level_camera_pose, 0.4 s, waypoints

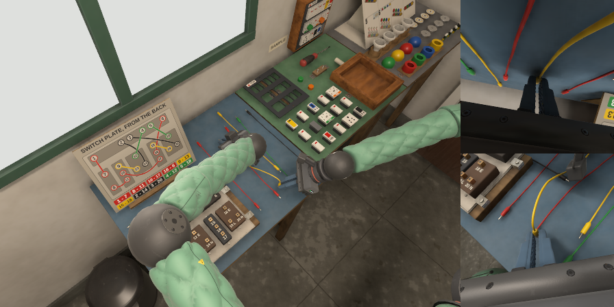R 199 986 473, -70 71 2, 3 0 100, 7. L -8 1009 660, -47 70 54, -75 0 -66, 7. Base. Camera 1028, 2 86 52, 100 -2 0
R550746368430571502503500600007 L498752415453570554425500434007 B500500500

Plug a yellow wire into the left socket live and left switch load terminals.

R538730356429571503503500600000 L491727393461589522451500413000
